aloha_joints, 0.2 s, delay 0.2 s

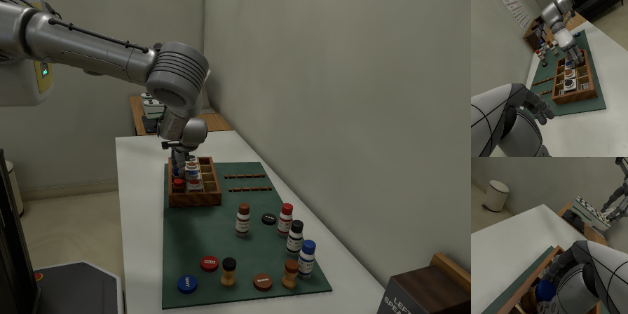R joints 73 46 -110 112 70 -14 -9, 498 -49 88, 1 5 -100, -6 100 5, 23, tips 15 30 134, 26 70 136, 7 68 135, -11 46 60. L joints 24 56 -19 111 84 -75 -34, 573 310 211, 0 0 -100, -34 94 0, 60, tips 12 -13 134, 26 -89 136, 7 -89 135, -11 -44 71. Torso joints 817. Base. Camera 310 -1050 636, 33 84 -43, 94 -34 7
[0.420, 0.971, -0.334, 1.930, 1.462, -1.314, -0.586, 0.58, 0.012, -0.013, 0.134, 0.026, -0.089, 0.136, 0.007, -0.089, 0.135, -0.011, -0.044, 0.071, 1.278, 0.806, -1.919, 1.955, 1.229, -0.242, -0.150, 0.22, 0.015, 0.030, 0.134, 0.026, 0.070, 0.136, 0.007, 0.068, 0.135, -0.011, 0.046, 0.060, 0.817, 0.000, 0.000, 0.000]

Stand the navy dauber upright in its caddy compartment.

[0.421, 0.971, -0.334, 1.928, 1.462, -1.314, -0.587, 0.58, 0.013, -0.013, 0.134, 0.026, -0.089, 0.135, 0.007, -0.089, 0.135, -0.011, -0.044, 0.072, 1.262, 0.800, -1.917, 1.942, 1.216, -0.240, -0.151, 0.07, 0.015, 0.045, 0.130, 0.024, 0.060, 0.133, 0.006, 0.063, 0.133, -0.011, 0.045, 0.060, 0.817, 0.000, 0.000, 0.000]
